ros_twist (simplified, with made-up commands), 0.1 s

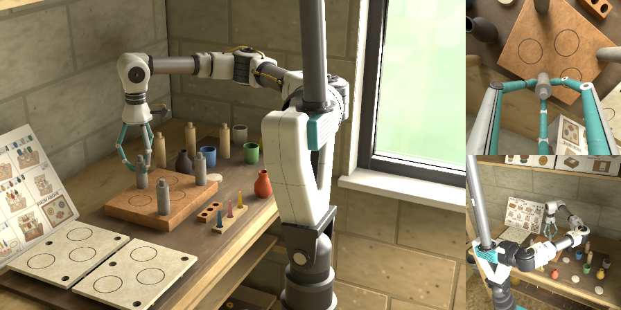R 584 -120 115, 0 2 -100, -5 100 2, 28, tips 0 -21 199, 18 11 199, -17 11 199. Base. Camera -429 1189 887, 43 -80 -41, -88 -47 -2

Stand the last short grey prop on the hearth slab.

twist: {linear: {x: 0.000, y: 0.000, z: 0.000}, angular: {x: 0.00, y: 0.00, z: 0.00}}
gripper: {position: 0.021}
thumb: {thumb_x: 0.000, thumb_y: -0.142, thumb_z: 0.036}
index: {index_x: 0.179, index_y: 0.095, index_z: 0.070}
middle: {middle_x: -0.197, middle_y: 0.113, middle_z: 0.089}
cmd_vel: {linear: {x: 0.000, y: 0.000}, angular: {z: 0.00}}
